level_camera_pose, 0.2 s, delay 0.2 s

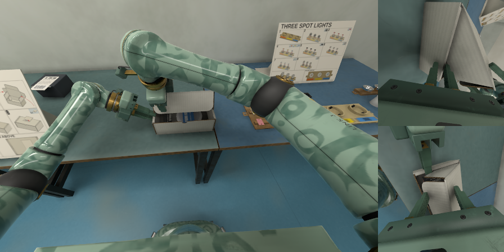R -92 309 352, -2 92 40, -7 -40 91, 62. L -151 389 350, 83 56 6, 56 -83 4, 16. Base. Camera 469, 0 80 61, 100 0 0
R477577338498592540493460591062 L462597337583556506556417504016 B500500500

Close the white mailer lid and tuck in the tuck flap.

R477587338499593537493463593060 L462598338583556505556417503014
